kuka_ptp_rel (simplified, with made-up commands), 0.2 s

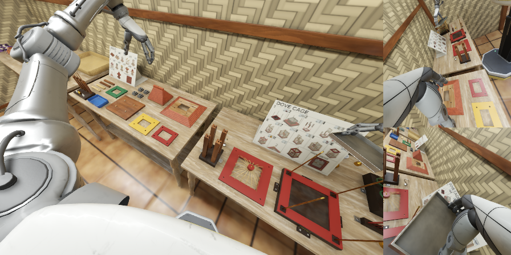R joints 82 103 -96 111 113 -34 -19, 558 -508 326, 0 1 -100, 85 53 0, 104, tips 8 -14 132, 26 121 131, 4 121 133, -11 113 131. L joints 78 66 -45 62 104 -105 -61, 678 478 479, -5 25 -97, -16 95 25, 104, tips 9 10 133, 25 -112 135, 6 -113 135, -11 -113 131. Torso joints 820. Base. Camera 129 23 735, 61 20 -77, 31 -95 0

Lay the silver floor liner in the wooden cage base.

R: PTP_REL {A1 0.07, A2 0.21, A3 0.01, A4 0.34, A5 -0.26, A6 0.02, A7 0.27}
L: PTP_REL {A1 -0.13, A2 0.24, A3 0.10, A4 0.30, A5 0.14, A6 0.03, A7 0.06}
SET_base({forward 1.1, left 11.4, turn_left -3.49})
